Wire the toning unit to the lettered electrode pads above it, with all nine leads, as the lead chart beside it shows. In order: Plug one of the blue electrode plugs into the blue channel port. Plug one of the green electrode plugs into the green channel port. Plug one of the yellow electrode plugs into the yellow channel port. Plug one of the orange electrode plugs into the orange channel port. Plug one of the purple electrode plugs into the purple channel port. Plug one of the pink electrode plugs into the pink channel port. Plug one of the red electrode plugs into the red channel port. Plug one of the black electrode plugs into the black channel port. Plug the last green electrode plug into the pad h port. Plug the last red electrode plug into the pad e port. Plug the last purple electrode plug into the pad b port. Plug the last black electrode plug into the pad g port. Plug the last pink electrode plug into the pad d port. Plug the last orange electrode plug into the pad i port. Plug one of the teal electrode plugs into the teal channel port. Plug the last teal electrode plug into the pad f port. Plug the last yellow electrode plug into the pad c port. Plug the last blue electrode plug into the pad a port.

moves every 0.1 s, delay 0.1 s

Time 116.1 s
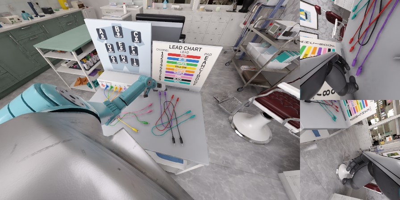C550 R626607242542591494514500599024t515527624i521566625m504566625e610541152 L517644394498585553400500497013t517473606i517433608m507456574e450601315 E543550

L504512499
L505508500
L503508500
L503506501
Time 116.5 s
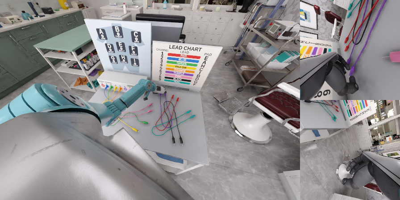C550 R626607242542591494514500599024t515527624i521566625m504566625e610541152 L517650393498585553400500497013t517473606i517433608m507456574e451602314 E543550

L503505500
L502504500
hold
hold
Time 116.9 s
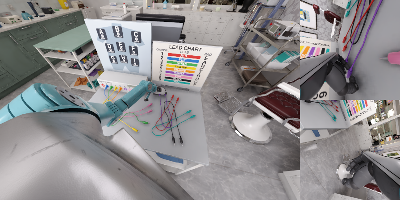C550 R626607242542591494514500599024t515527624i521566625m504566625e610541152 L519652394499585553400500497012t517472606i517434607m507456574e453602314 E543550

Lt500497500i500502500
Lt500495500i500504500
hold
Li500504500
